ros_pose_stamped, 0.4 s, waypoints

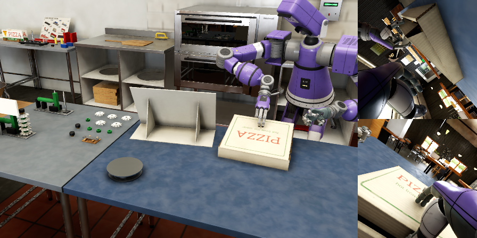R 457 -78 907, 23 6 -97, 94 24 24, 75, tips 15 2 124, 24 92 125, 6 92 125, -10 40 66. L 456 166 971, 97 25 2, -25 97 0, 27, tips 15 -26 124, 24 -67 125, 7 -68 125, -10 -40 66. Base. Camera 1884 415 1570, -75 -53 -41, -58 81 1
right_pose: {position: {x: 0.4566, y: -0.0780, z: 0.9067}, orientation: {x: 0.610, y: 0.783, z: 0.093, w: 0.074}}
right_gripper: {position: 0.0751}
right_thumb: {thumb_x: 0.0152, thumb_y: 0.0022, thumb_z: 0.1243}
right_index: {index_x: 0.0236, index_y: 0.0922, index_z: 0.1253}
right_middle: {middle_x: 0.0059, middle_y: 0.0923, middle_z: 0.1249}
right_ring: {ring_x: -0.0099, ring_y: 0.0399, ring_z: 0.0662}
left_pose: {position: {x: 0.4560, y: 0.1664, z: 0.9709}, orientation: {x: -0.088, y: 0.694, z: 0.093, w: 0.709}}
left_gripper: {position: 0.0268}
left_thumb: {thumb_x: 0.0145, thumb_y: -0.0257, thumb_z: 0.1245}
left_index: {index_x: 0.0240, index_y: -0.0673, index_z: 0.1248}
left_middle: {middle_x: 0.0066, middle_y: -0.0677, middle_z: 0.1252}
left_ring: {ring_x: -0.0097, ring_y: -0.0403, ring_z: 0.0660}
base: {forward: 0.0000, left: 0.0000, turn_left: 0.000}

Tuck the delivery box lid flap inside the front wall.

right_pose: {position: {x: 0.4547, y: -0.0788, z: 0.8990}, orientation: {x: 0.615, y: 0.789, z: 0.006, w: 0.005}}
right_gripper: {position: 0.0725}
right_thumb: {thumb_x: 0.0156, thumb_y: 0.0048, thumb_z: 0.1244}
right_index: {index_x: 0.0236, index_y: 0.0921, index_z: 0.1253}
right_middle: {middle_x: 0.0069, middle_y: 0.0916, middle_z: 0.1254}
right_ring: {ring_x: -0.0099, ring_y: 0.0399, ring_z: 0.0658}
left_pose: {position: {x: 0.4563, y: 0.1665, z: 0.9708}, orientation: {x: -0.088, y: 0.694, z: 0.093, w: 0.709}}
left_gripper: {position: 0.0267}
left_thumb: {thumb_x: 0.0146, thumb_y: -0.0258, thumb_z: 0.1245}
left_middle: {middle_x: 0.0066, middle_y: -0.0678, middle_z: 0.1252}
left_ring: {ring_x: -0.0097, ring_y: -0.0402, ring_z: 0.0667}
base: {forward: -0.0001, left: 0.0000, turn_left: 0.000}
